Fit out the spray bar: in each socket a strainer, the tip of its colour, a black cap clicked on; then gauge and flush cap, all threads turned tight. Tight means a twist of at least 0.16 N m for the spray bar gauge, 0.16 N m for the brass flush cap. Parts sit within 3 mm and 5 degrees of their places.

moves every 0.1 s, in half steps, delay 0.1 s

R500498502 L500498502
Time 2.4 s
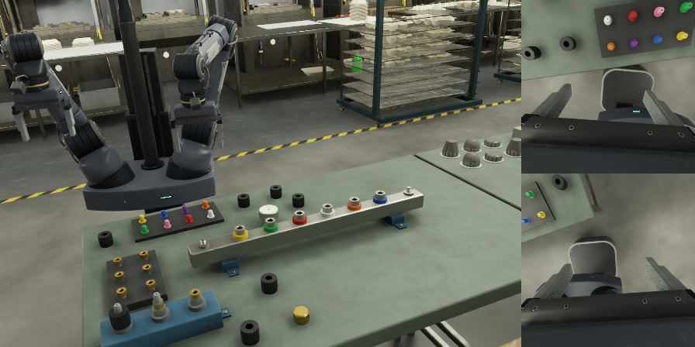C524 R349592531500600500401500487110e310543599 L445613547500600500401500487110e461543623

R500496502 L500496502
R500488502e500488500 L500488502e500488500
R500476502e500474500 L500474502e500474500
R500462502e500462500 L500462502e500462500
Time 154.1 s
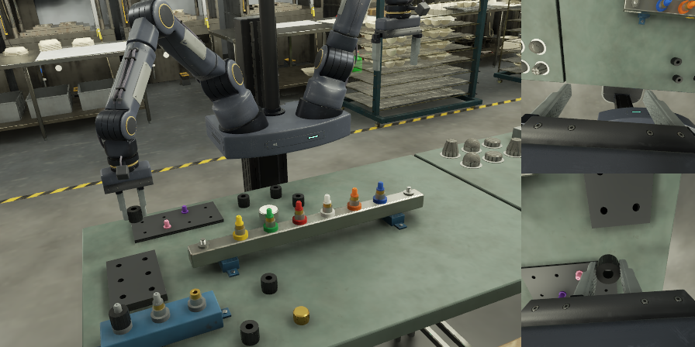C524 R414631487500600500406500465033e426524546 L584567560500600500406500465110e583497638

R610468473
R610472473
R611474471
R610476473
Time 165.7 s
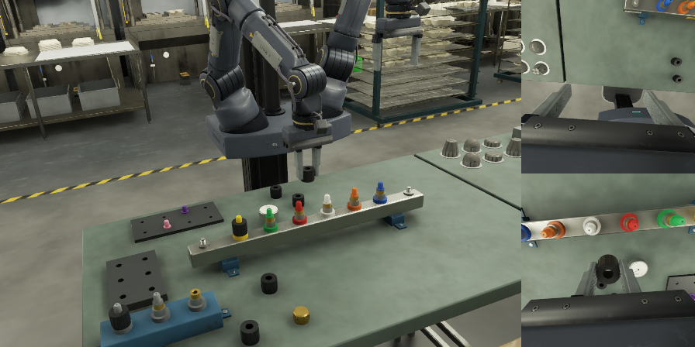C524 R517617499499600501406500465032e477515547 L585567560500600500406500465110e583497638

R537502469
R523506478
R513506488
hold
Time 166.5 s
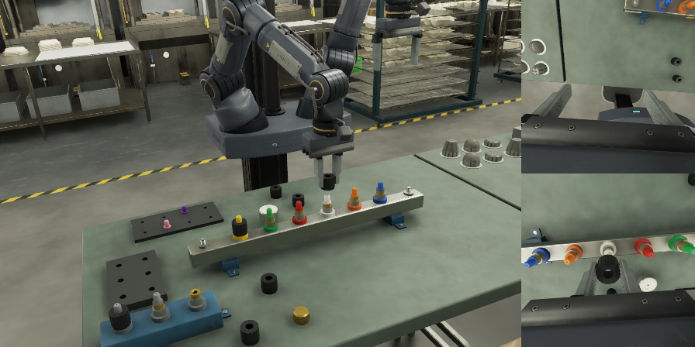C524 R528618490500600500406500465032e484523543 L585567561500600500406500465110e583497638

R498516500
R498532502
R498544500
R498546502498500498500
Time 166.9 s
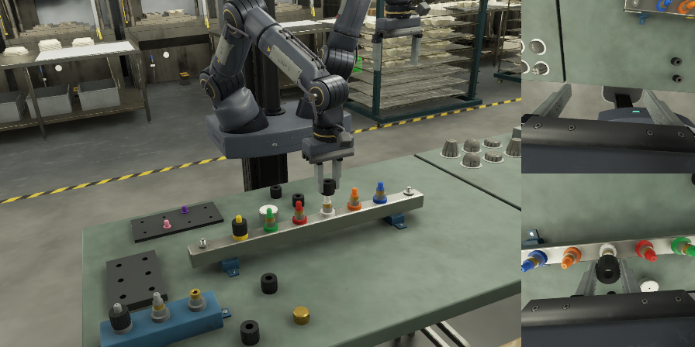C524 R528623489500600500406500465032e485524541 L585567561500600500406500465110e583497638

R498542502
R498536502
R500526502
R500520502
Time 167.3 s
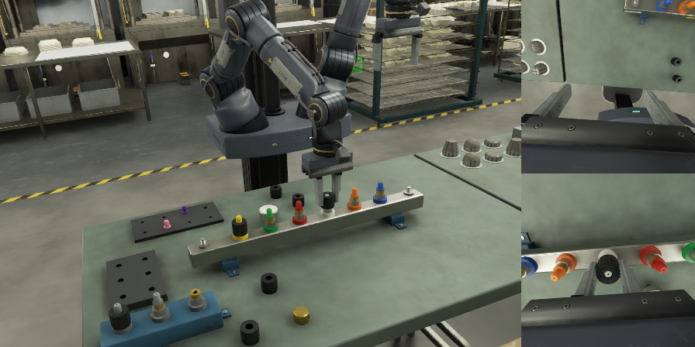C524 R528631489501600500406500465032e486528539 L585567561500600500406500465110e583497638

R500526502
R498526500
R498516500
R498522500
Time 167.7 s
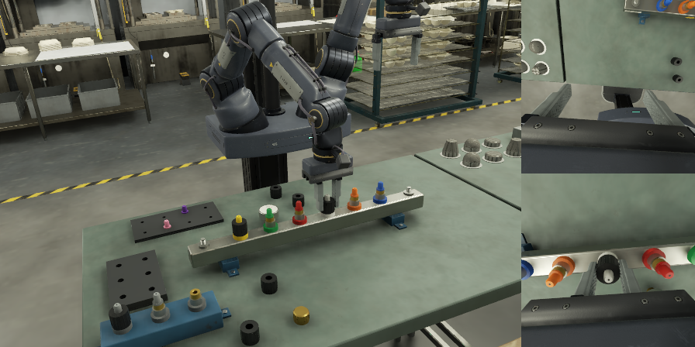C524 R528634489500600500406500465032e487530538 L585567561500600500406500465110e583497638

R498522500
R498522500
R498522500500500500500
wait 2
R498512500
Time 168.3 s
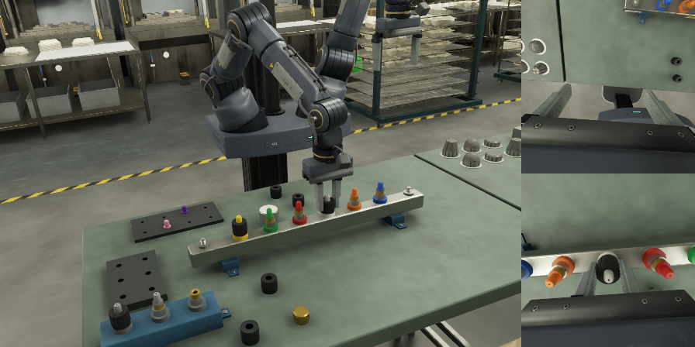C524 R528634489500600500406500465032e487530538 L585567561500600500406500465110e583497638

R498504500
R498498500
R498494500
hold
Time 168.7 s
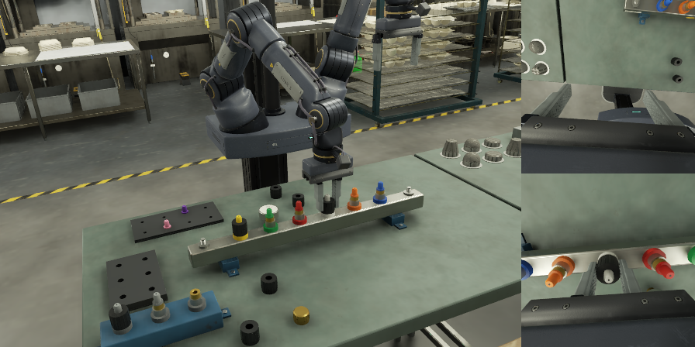C524 R528634489500600500406500465032e487530538 L585567560500600500406500465110e583497638

hold
hold
hold
R498494500500500500518
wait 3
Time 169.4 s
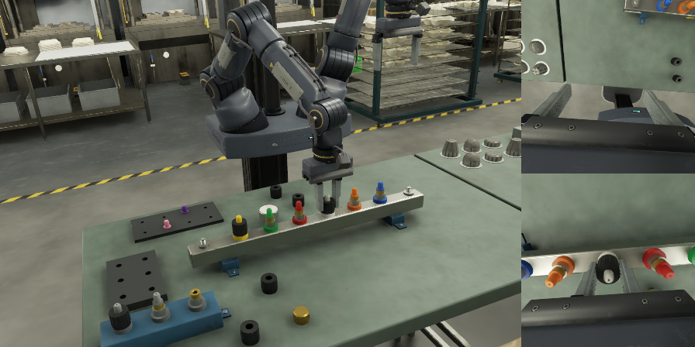C524 R528634489500600500406500465032e487530538 L585567561500600500406500465110e583497638

hold
R500498502
R500490502
R500474502
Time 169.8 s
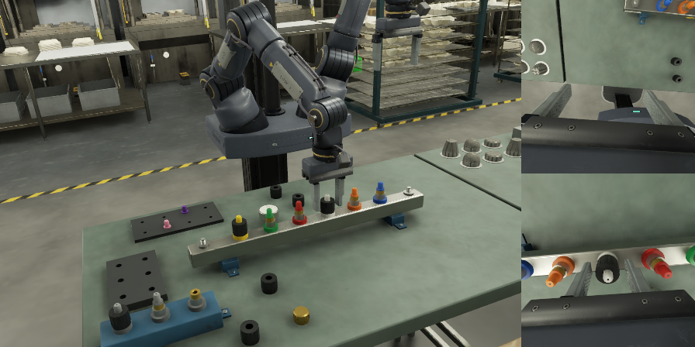C524 R528633489500600500406500465050e487530538 L585567561500600500406500465110e583497638

R497452505
R493434513
R482440535
R465464564
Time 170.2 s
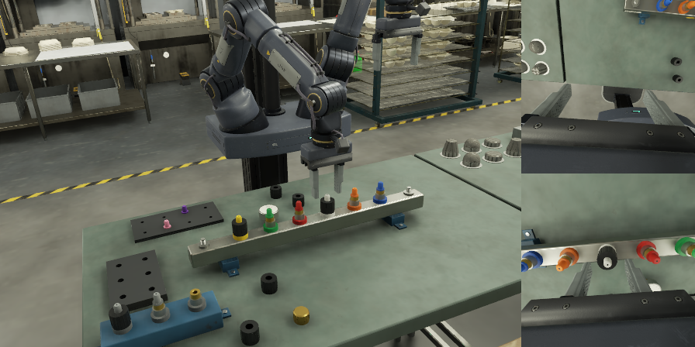C524 R528625490500600500406500465050e485525541 L585567561500600500406500465110e583497638

R453490586
R448504595
R450512596
R448516597
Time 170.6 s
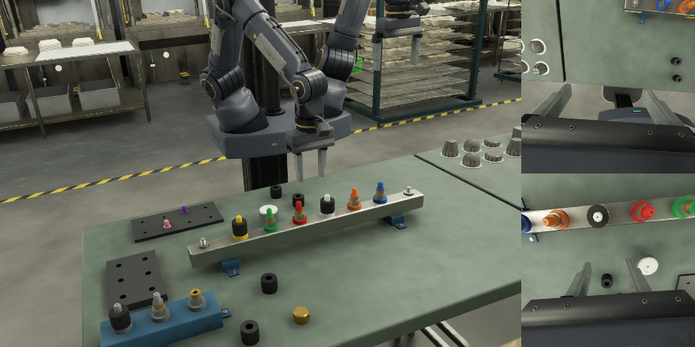C524 R519622508500600499406500465050e478513550 L585567561500600500406500465110e583497638

R451520594
R451524594
R451528592
R452532590
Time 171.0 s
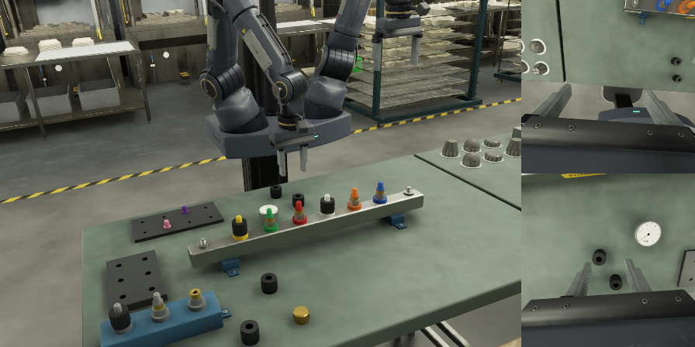C524 R509626527500600499406500465050e472506558 L585567561500600500406500465110e583497638

R455538584
R462538571
R469540559
R476538542
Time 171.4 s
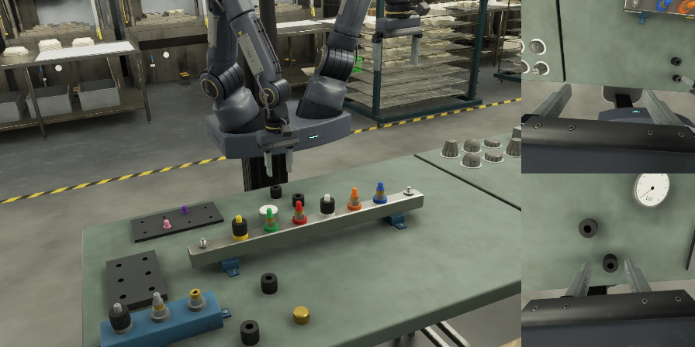C524 R500634543500600500406500465050e473504561 L585567561500600500406500465110e583497638

R484536527
R493528515
R496518507
hold
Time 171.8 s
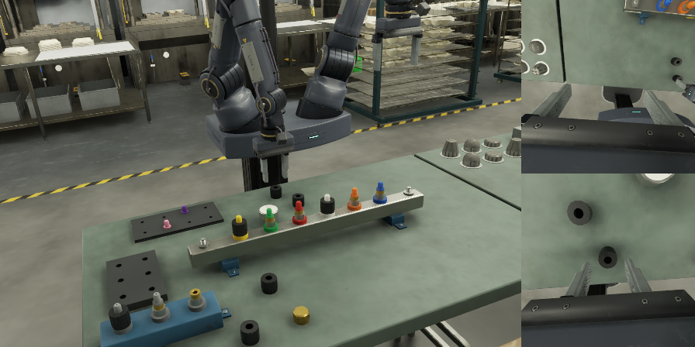C524 R498641548500600500406500465050e479507559 L585567560500600500406500465110e583497638

hold
hold
R500518502
R500538502
R499546504
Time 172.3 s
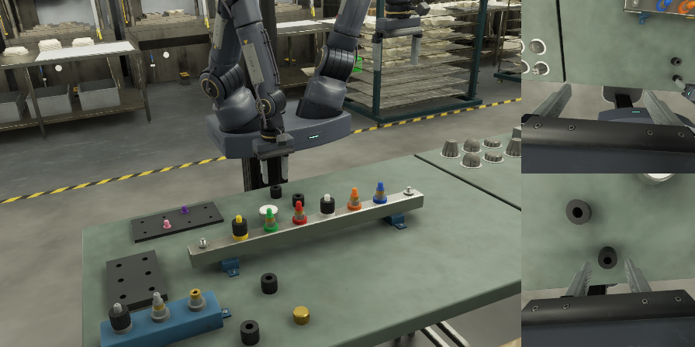C524 R498643548500600500406500465050e481508558 L585567561500600500406500465110e583497638

R499544504
R499534504
R498522500
R498510500
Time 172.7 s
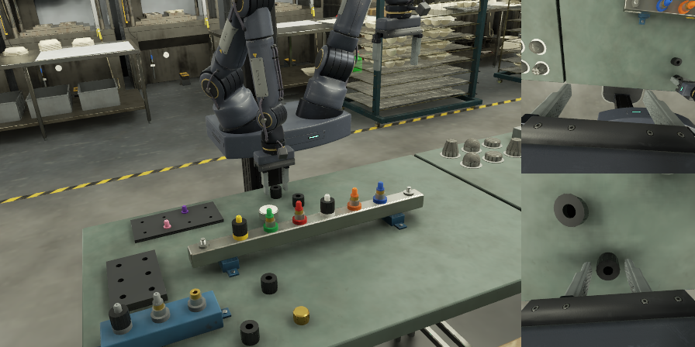C524 R498652549500600500406500465050e490515553 L585567560500600500406500465110e583497638

hold
hold
R500498502500500500472
hold
hold
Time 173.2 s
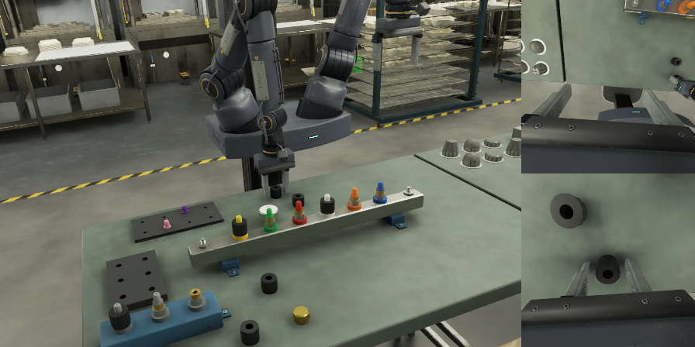C524 R498653548500600500406500465050e491517552 L585567561500600500406500465110e583497638

hold
hold
hold
R498496502
R498482502
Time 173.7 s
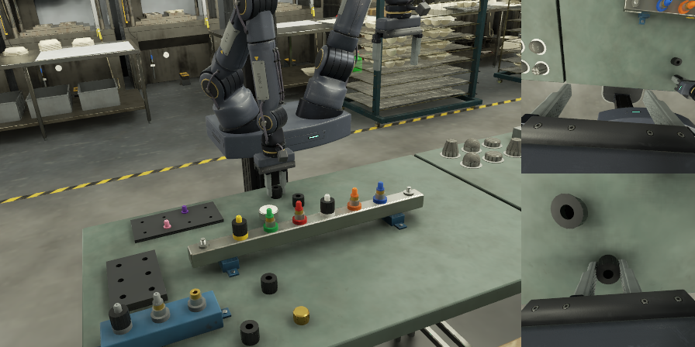C524 R498653548500600500406500465032e491516552 L585567561500600500406500465110e583497638

R500462500
R508438493e441454528
R516420483e422448536
R530414468e423456532
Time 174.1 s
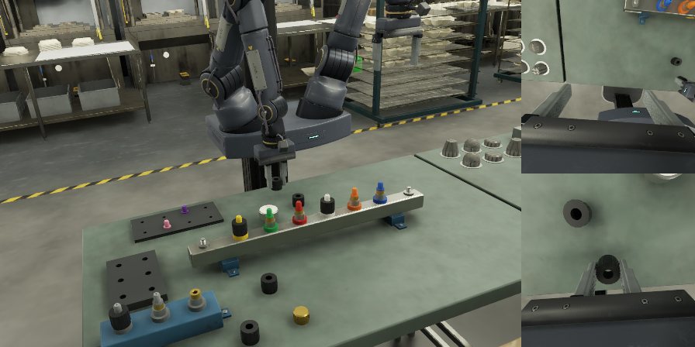C524 R499644547500600500406500465032e484511556 L585567561500600500406500465110e583497638

R543416454e440472524
R556426441
R562438434
R567450429
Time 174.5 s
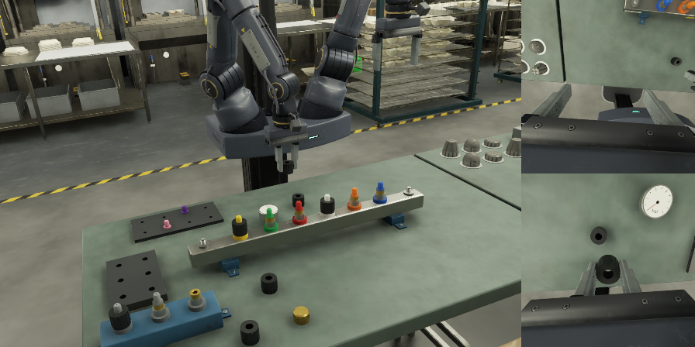C524 R508627537500600500406500465032e472504561 L585567561500600500406500465110e583497638

R572458426
R572468424
R574474422
R575480418
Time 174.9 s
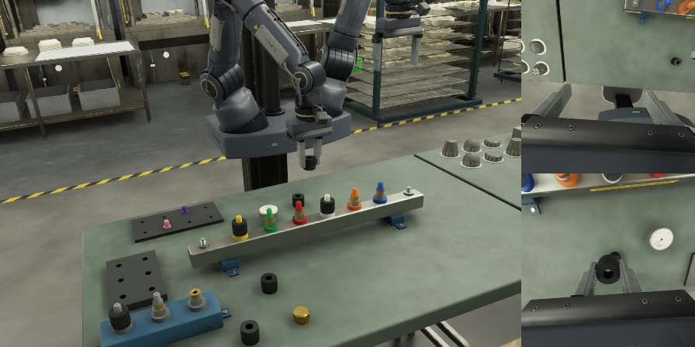C524 R523619521500600500406500465032e476507557 L585567561500600500406500465110e583497638

R575486420
R567492427
R559496435
R548498449
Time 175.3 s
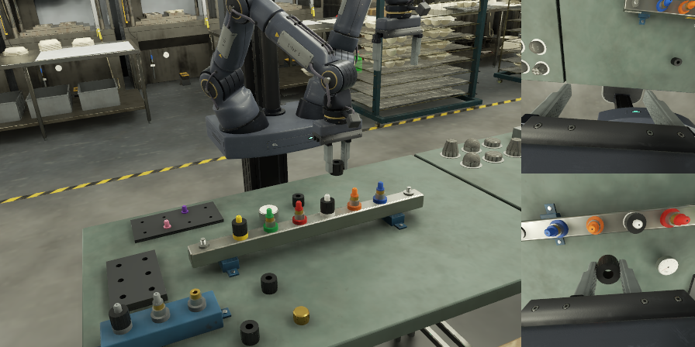C524 R536617506500600501406500465032e486517550 L585567560500600500406500465110e583497638

R538502457
R527504471
R516506481
hold
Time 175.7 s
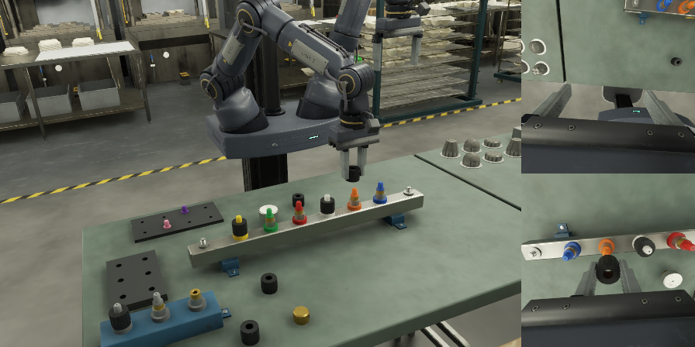C524 R545618497500600500406500465032e493525545 L585567561500600500406500465110e583497638

R500502498
hold
hold
R498516502
R498534500
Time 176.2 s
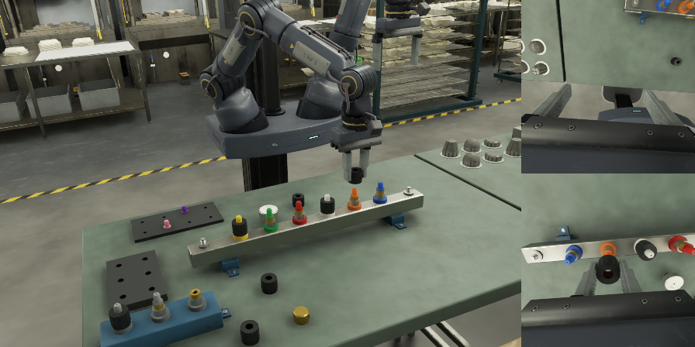C524 R546618496500600500406500465032e494526544 L585567561500600500406500465110e583497638

R498546502
R498544500
R498540502
R498536502
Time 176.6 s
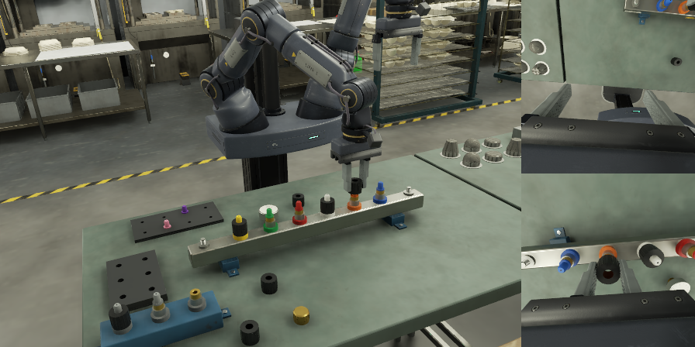C524 R546626496500600500406500465032e496530543 L585567561500600500406500465110e583497638

R500526502
R500520502
R498520502
R498520502
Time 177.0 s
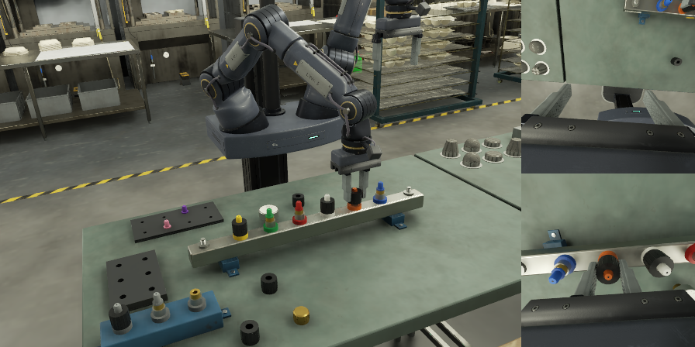C524 R546633496500600500406500465032e497533541 L585567561500600500406500465110e583497638

R498518502
R498522502
R498524502
hold
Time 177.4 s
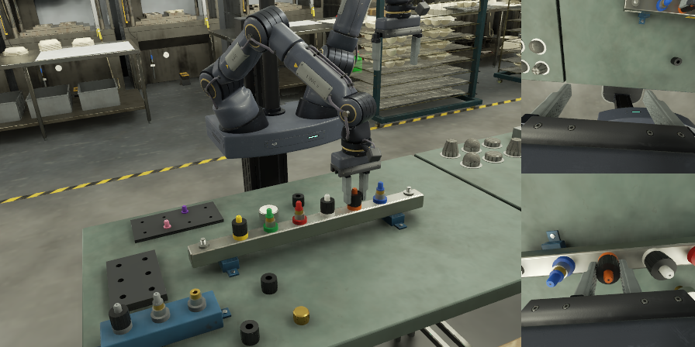C524 R546634496500600499406500465032e497534541 L585567561500600500406500465110e583497638

hold
hold
R498512502
R498504502
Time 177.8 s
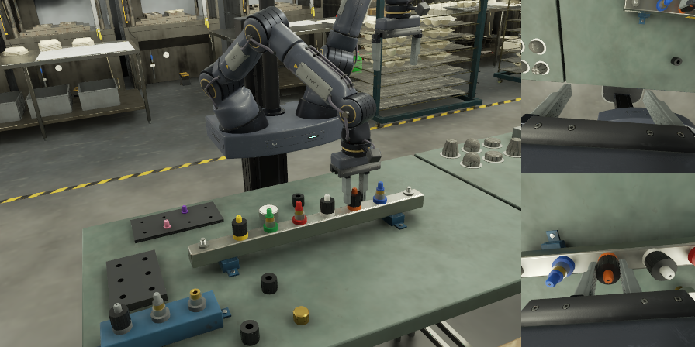C524 R546634496501600499406500465032e497534541 L585567561500600500406500465110e583497638

R498498502
R498494502
hold
hold
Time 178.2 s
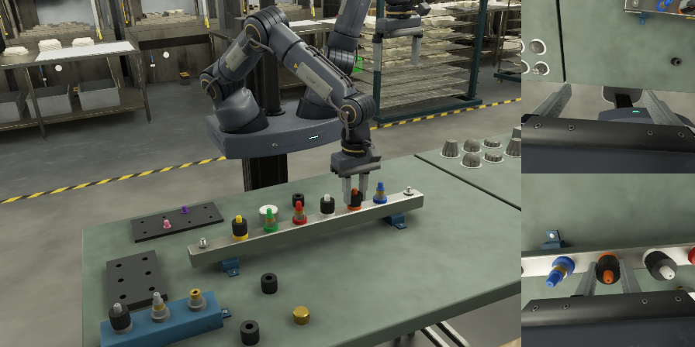C524 R546634496500600500406500465032e497533541 L585567560500600500406500465110e583497638

hold
R498498502500500500500
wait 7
R498498502500500500518
hold
hold
hold
hold
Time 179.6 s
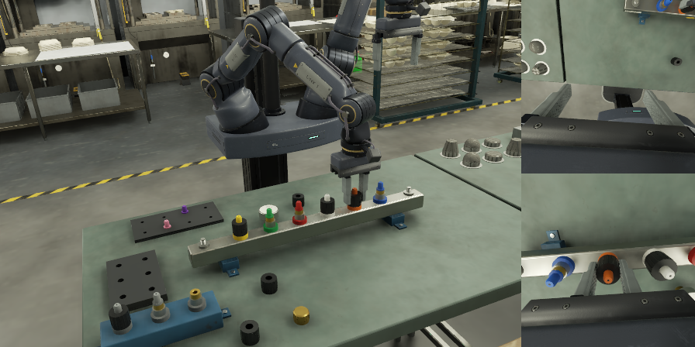C524 R546634496501600500406501465032e497533541 L585567561500600500406500465110e583497638

hold
R500494502
R500476502
R497456503
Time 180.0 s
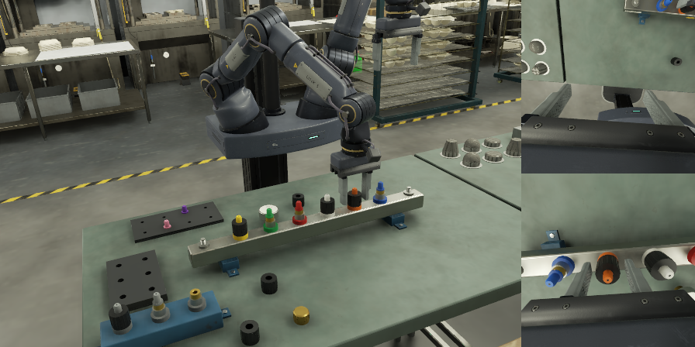C524 R546634496501600500406500465050e497533541 L585567561500600500406500465110e583497638

R490436510
R478434526
R454456551
R430488575
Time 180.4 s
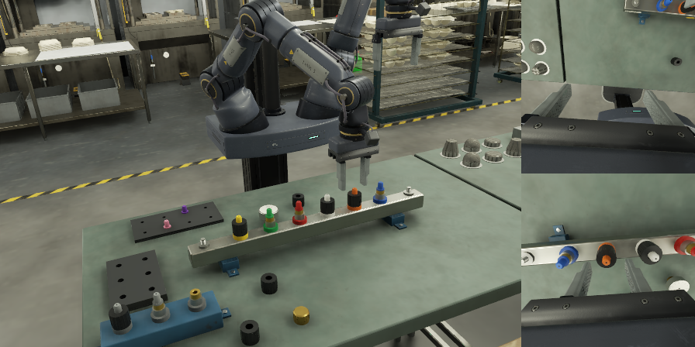C524 R545625497501600500406500465050e493526545 L585567561500600500406500465110e583497638

R420512587
R422524587
R424534584
R427542582
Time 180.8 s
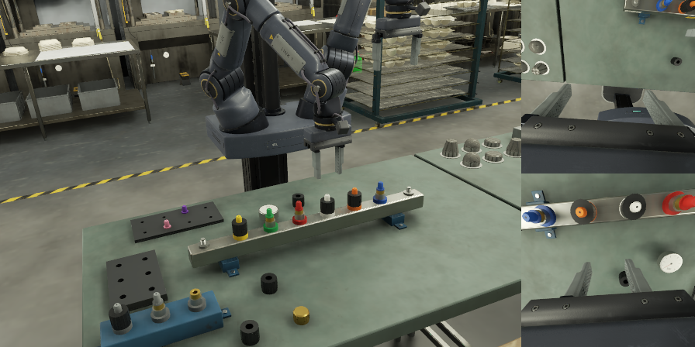C524 R530624514501600499406501465050e484514552 L585567561500600500406500465110e583497638

R438546570
R446548560
R462546541
R473544529
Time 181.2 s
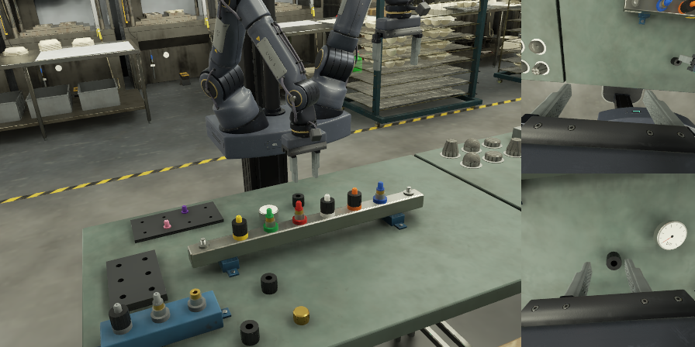C524 R517633529501600499406501465050e480510555 L585567561500600500406500465110e583497638

R484536517
R492526507500500502500
hold
R500504502
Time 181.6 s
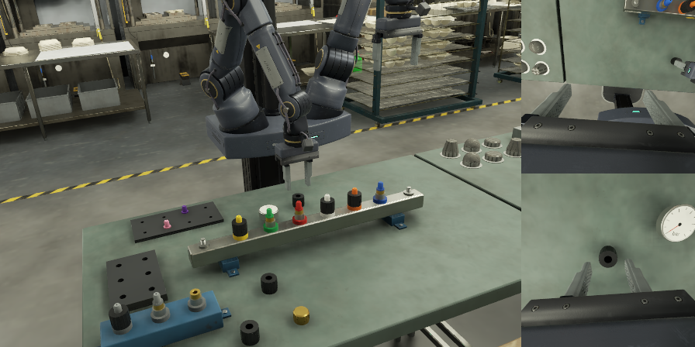C524 R513641532500600500406500465050e483513553 L585567560500600500406500465110e583497638

hold
hold
R497518503
R497536503
R497548503
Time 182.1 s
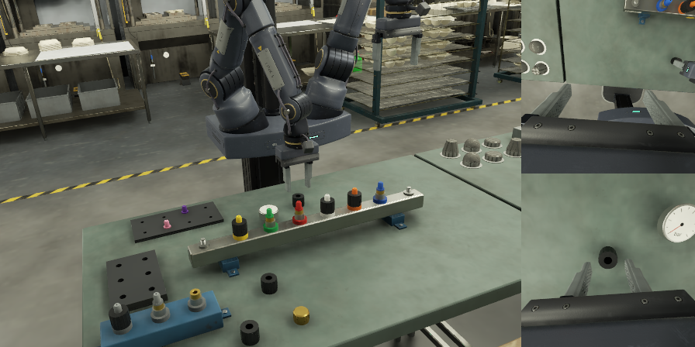C524 R513641532500600499406500465050e485514553 L585567561500600500406500465110e583497638

R500544502
R497534503
R498522502500500498500
hold
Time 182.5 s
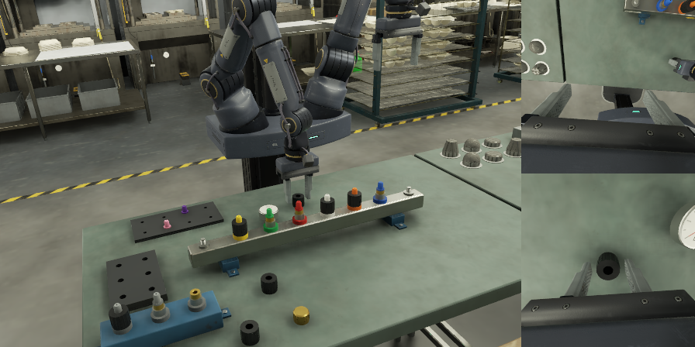C524 R513651533500600500406500465050e490520549 L585567560500600500406500465110e583497638

R500502500
hold
R500500502500500500472
hold
hold
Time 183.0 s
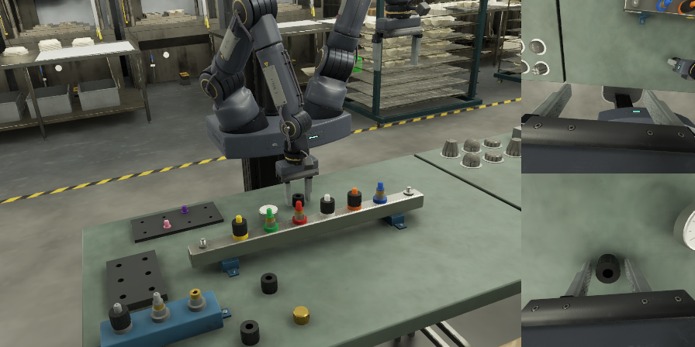C524 R513653533500600500406500465050e491521548 L585567561500600500406500465110e583497638

hold
R498498502
hold
hold
